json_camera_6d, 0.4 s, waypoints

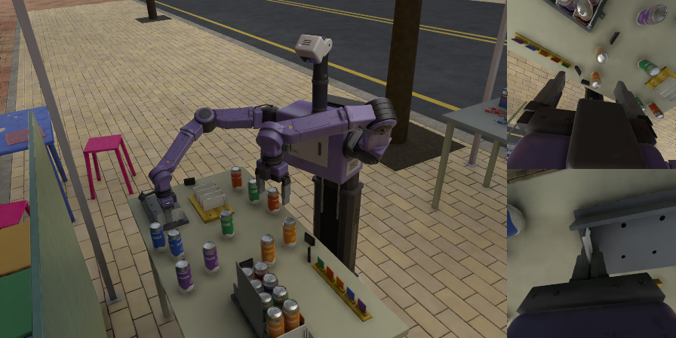R -362 211 1726, 6 87 49, -45 -42 79, 7. L 64 84 1317, 6 87 49, -73 -30 62, 94. Base. Camera 1057, -6 -87 -49
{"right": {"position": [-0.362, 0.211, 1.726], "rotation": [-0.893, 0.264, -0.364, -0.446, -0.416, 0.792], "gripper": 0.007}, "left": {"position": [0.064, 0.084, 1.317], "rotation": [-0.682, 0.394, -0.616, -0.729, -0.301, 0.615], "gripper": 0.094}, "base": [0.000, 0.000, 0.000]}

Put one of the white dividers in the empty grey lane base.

{"right": {"position": [-0.360, 0.230, 1.736], "rotation": [-0.892, 0.268, -0.364, -0.448, -0.422, 0.788], "gripper": 0.000}, "left": {"position": [0.063, 0.085, 1.317], "rotation": [-0.683, 0.395, -0.615, -0.729, -0.301, 0.616], "gripper": 0.094}, "base": [0.000, 0.000, 0.000]}
